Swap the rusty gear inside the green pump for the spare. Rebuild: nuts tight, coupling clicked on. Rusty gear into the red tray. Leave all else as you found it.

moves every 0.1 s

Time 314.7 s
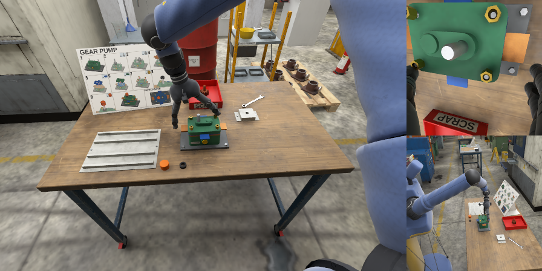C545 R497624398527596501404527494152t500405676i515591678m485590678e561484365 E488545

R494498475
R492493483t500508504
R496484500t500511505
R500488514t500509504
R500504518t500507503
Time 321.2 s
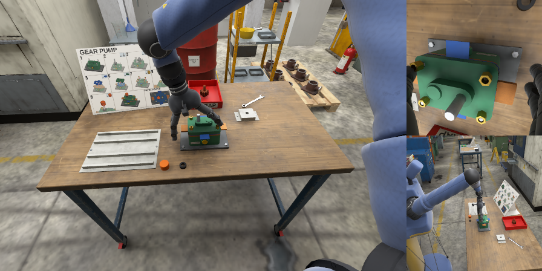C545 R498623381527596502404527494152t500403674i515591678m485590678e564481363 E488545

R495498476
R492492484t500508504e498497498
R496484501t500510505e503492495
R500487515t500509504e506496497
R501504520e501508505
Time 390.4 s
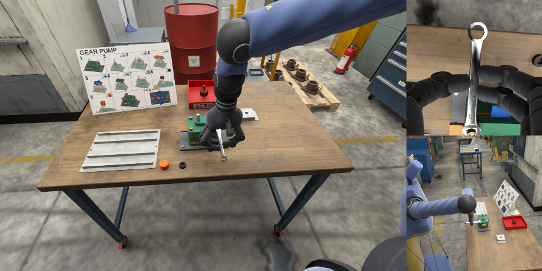C545 R519623358498600500400498493007t500484658i515514659m485514659e621501357 E488545

R501499494
R501498493
R501498493
R501499493
R501499494
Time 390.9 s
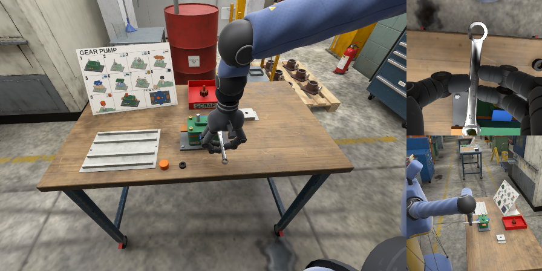C545 R520623356498600501400498493007t500484658i515514659m485514659e622501356 E488545

hold
hold
hold
R501498495
R502497492
R501488493e507495494
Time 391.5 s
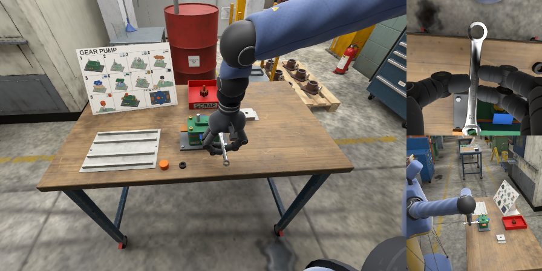C545 R521623354498600501400498493007t500484658i515514659m485514659e623501356 E488545

R497478496500499500500e505488492
R483475498500495500500e491484498
R468480498500490500500e475484506
R459490499500487500500e464489513
R460500500500488500500e463497516
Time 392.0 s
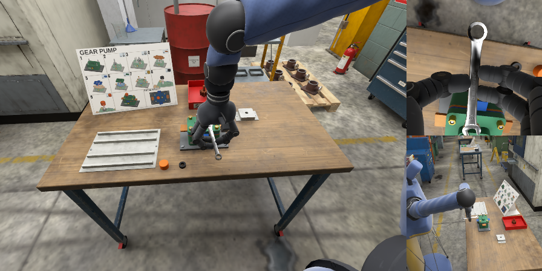C545 R510614353498600500402498481007t500484658i515514659m485514659e613493357 E488545

R471511500500491500500
R482517499500493500500
R492519498
R497516499501499501500
R499509499
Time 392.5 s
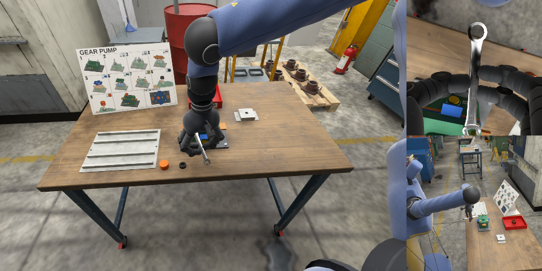C545 R502623353498600500404498471007t500484658i515514659m485514659e603497364 E488545

hold
hold
hold
R499499500
R498499502500501500500
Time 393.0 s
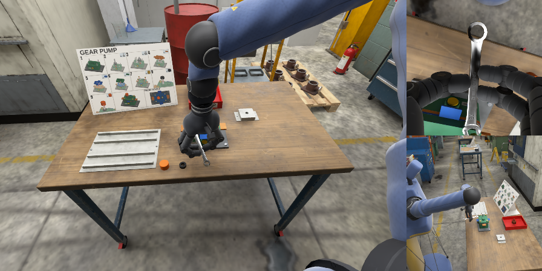C545 R502624354498600500404498471007t500484658i515514659m485514659e603498364 E488545

R497499503
R497499503
R501499503501496500500
R506498503501492500500e509499496
R510498505500488500500e513499494
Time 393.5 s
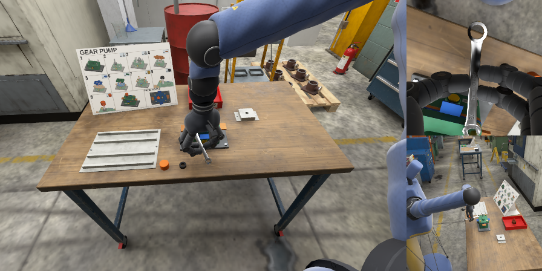C545 R503624356498600501406498465007t500484658i515514659m485514659e604498364 E488545

R512498507500484500500
R514499510500481500500
R514499511501482500500i500489494m500488494
R509499507501488499500t500511493i500490495m500489495
R502499502500496499500t500509495i500492496m500491496
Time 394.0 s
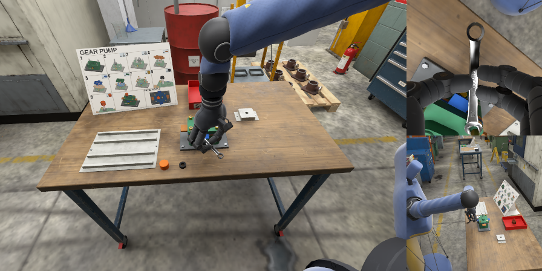C545 R509623361498600500420498441003t500487658i515512659m485513660e611498361 E488545

Rt500507496i500494497m500492496
R499499499t500504497i500496497m500494497
R500499499500500500500t500502498i500498498m500496498
R501499501500497500500t500501499i500499499m500498499
R502499503500494500500
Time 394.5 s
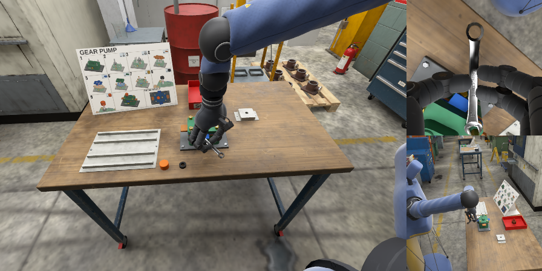C545 R509623361498600500421498439004t500485658i515512659m485513660e611498361 E488545

R503499503500493500500
R502499502500494500500
R499499500
R496499499500500499500t500503499m500497499
R494498499
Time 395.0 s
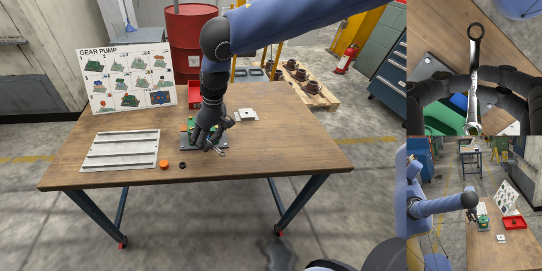C545 R509624362498600500425498434005t500485658i515513659m485513660e612499361 E488545

R495498500
hold
hold
hold
R496499498500503500500e499499500
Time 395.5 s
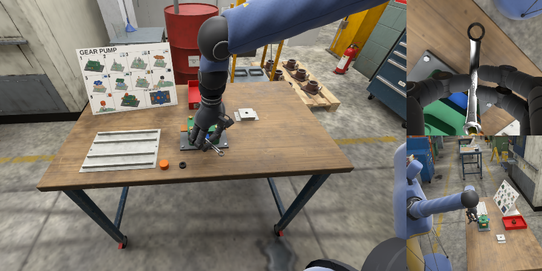C545 R509623362498600500425498434005t500485659i515513659m485513660e611499361 E488545

R492499497500506500500
R488499494500512500500
R486499491500519500500
R484499490500522500500
R483499490500523500500e485500506
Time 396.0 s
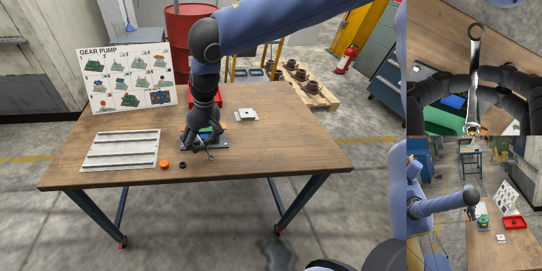C545 R502623359498600501409498458005t500485659i515513659m485513660e605498363 E488545

R483498492499523500500e484498505
R483498493499522500500e485501506
R482499495500522500500e485504507
R482499496500522500500e484503506
R481499497500523500500
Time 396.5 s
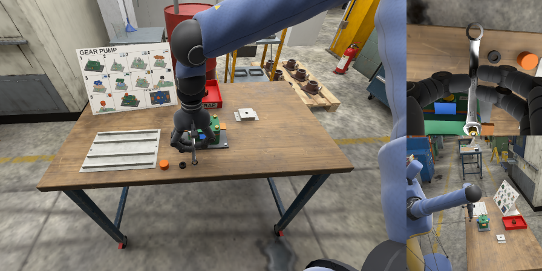C545 R495623357498600501400499494005t500484659i515512659m485513660e595497367 E488545

R480499498500522500500
R480499500500522500500
R482498501500521501500
R488498501500513501500
hold
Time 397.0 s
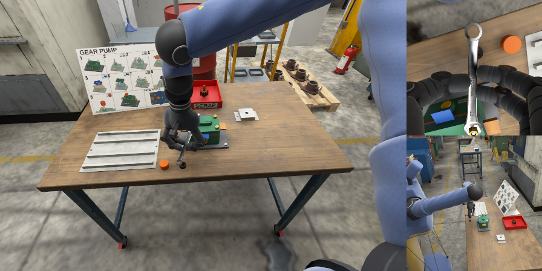C545 R487623358499600502404498529006t500484659i515512659m485512660e588499369 E488545

R497499499500501500500
Rt500505496m500499499
hold
R498499499500499500500
R501499498500495500500m500499500e506500499
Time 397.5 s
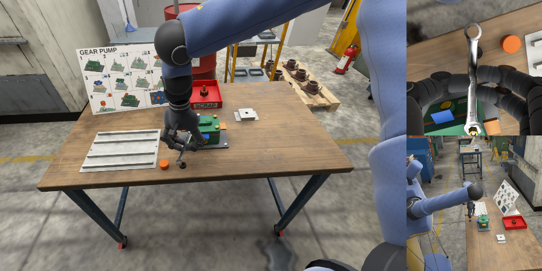C545 R487624358499600502404499529006t500483659i515511659m485512659e587499369 E488545

R504498497500492500500e509499498
R503498498500494500500e509501499
R501499498t500505497i500499500
Rt500506497i500498500
Rt500506496m500497499
hold
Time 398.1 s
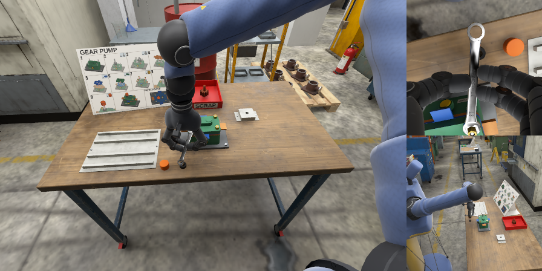C545 R488623357499600502403498523005t500485659i515513660m485513660e589499369 E488545

Rt500507495i500496498
R500499497
R500499495t500508495m500495498
R499499493
R499499492t500509494i500495497
R499499492
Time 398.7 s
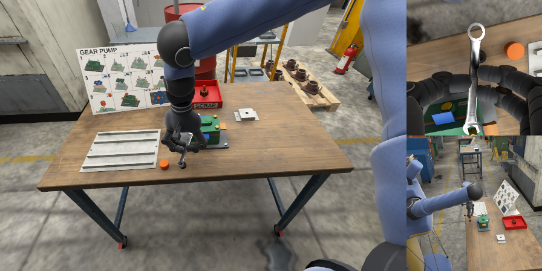C545 R488623355499600502403499522005t500485659i515513660m485513660e588498369 E488545

R500499493i500494497m500494497
R500499494t500507495i500495498m500495498
hold
hold
Rt500508494i500494497
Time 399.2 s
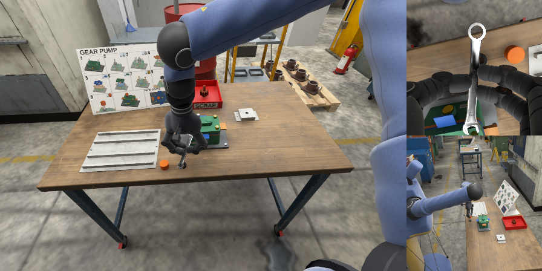C545 R489623354499600502403499523005t500485659i515513660m485513660e588498369 E488545

hold
R499499498t500509494m500494497
R499499495
R499497492t500510493i500493496m500493496e503498499
R500489493e505493496
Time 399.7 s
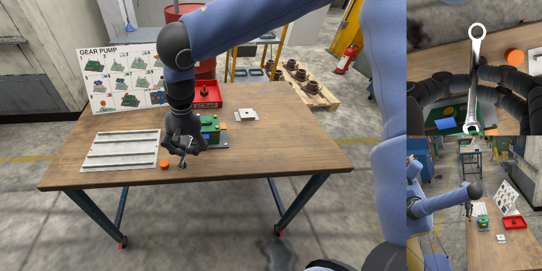C545 R489623352499600502403499523005t500485658i515513660m485513660e588498369 E488545

R501478497e510488493
R505467507499502500500t500511493i500491496m500491496e520485489
R512462517499505500500e529483485
R523463531499507500500e539489483
R531471540499509500500t500512492i500490494m500490494e542495483
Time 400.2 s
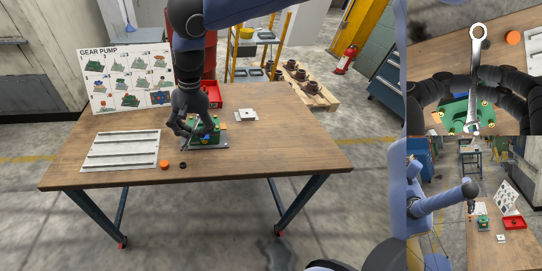C545 R496607361498600500404498530004t500486657i515513661m485513661e599490362 E488545

R536479547498509500500e542502485
R537485550499509500500t500509494i500491494m500491494e535500485
R537490550499509499500t500507496i500493496m500493496e526490483
R537492549500509499500t500505498i500495497m500495497e522491484
R538494550500509500500t500502499i500497498m500497498e521500489
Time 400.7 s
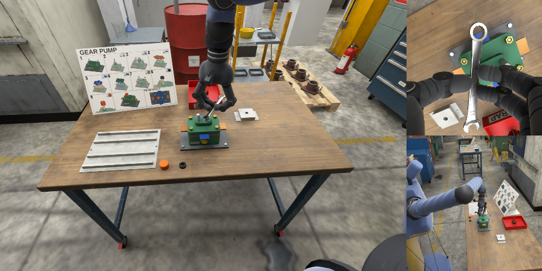C545 R515601387497600497411499545004t500486658i515513661m485513661e615487353 E488545

R539498550500509500500e520509494
R539501551500508500500e515511498
R538504551500508499500e511512500
R538505550500509499500e508512502
R537507549500509499500e505513504
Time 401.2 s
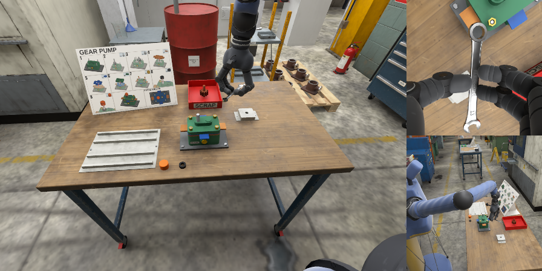C545 R536603413496600495419500558005t500486658i515513661m485513661e623492351 E488545

R537510549501508500500e502513506
R537514549501508500500e499515508
R537517548501508499500e496517511
R535520547500508499500e493519513
R534526546500508500500e491522515
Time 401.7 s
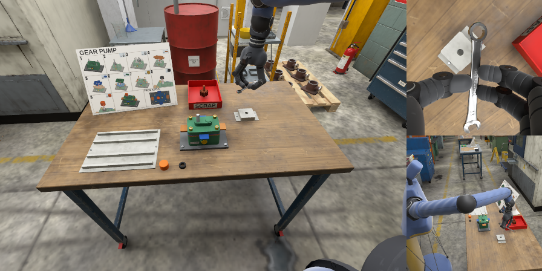C545 R554611436495600494427500569005t500486658i515513661m485513661e622500355 E488545

R531531543501508500500e491527516
R528537537501508500500e493534517
R522540529501507500500i500496498m500496497
R515541519501505499500
R508538511501504499500t500504498i500495497m500495496
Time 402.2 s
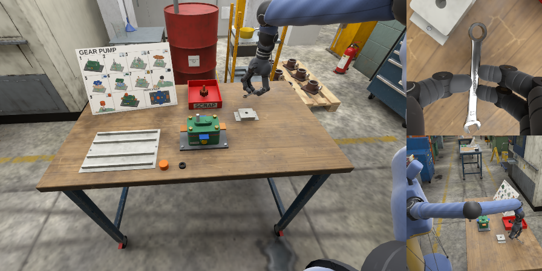C545 R568632454493600493437501577005t500486658i515513661m485513661e619514362 E488545

R502534505
R500528501t500505498i500494497m500494496
R499520499e497514505
R499514498501501500500e498509503
R498506499t500506497i500493496m500493496
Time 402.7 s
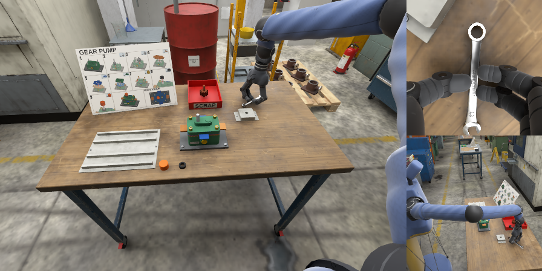C545 R568644455493600494438500579005t500485659i515513660m485513660e618521365 E488545

Rt500508496m500493496
hold
Rt500509494i500493495m500493496
Rt500507496i500494497m500494497
Rt500502499i500498499m500498499
R499498498t500499500i500501500m500501500
Rt500498500i500502500m500502500
Rt500496500i500504500m500504500
R500498499t500495500i500505500m500505500
